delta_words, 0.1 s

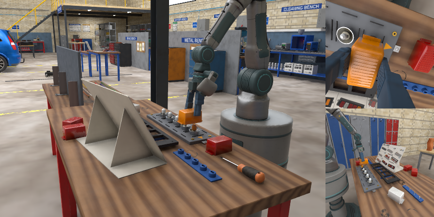R 149 319 1139, -8 99 -8, 46 -4 -89, 54. Base. Camera 1301, 0 25 97, 100 -1 0

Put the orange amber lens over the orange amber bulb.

R left 1 close 6 B498500500
